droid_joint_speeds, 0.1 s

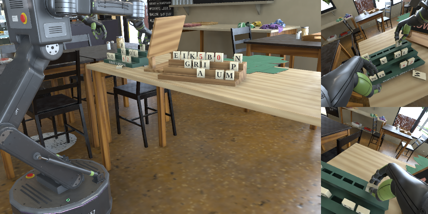R joints 83 20 -92 69 -125 48 -103, 672 -31 901, 9 36 -93, 99 -13 4, 7, tips 15 35 124, 23 57 125, 6 56 125, -10 43 56, -22 42 51. L joints 77 60 -78 107 73 -53 48, 525 192 949, -5 -34 -94, -99 15 0, 30, tips 15 -24 124, 23 -69 125, 6 -70 125, -10 -40 66, -21 -39 60. Torso joints 391. Base. Camera -724 -1369 1127, 72 62 -32, 64 -76 -4

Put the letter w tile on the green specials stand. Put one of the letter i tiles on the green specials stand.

[0.00, 0.00, 0.00, 0.00, 0.00, 0.00, 0.00, 1.00, 0.000, 0.000, 0.000, 0.000, 0.000, 0.000, 0.000, 0.000, 0.000, 0.000, 0.000, 0.000, 0.000, 0.000, 0.000, 0.00, 0.00, 0.00, 0.00, 0.00, 0.00, 0.00, 0.69, 0.000, 0.000, 0.000, 0.000, 0.000, 0.000, 0.000, 0.000, 0.000, 0.000, 0.000, 0.000, 0.000, 0.000, 0.000, 0.000, 0.000, 0.000, 0.00]
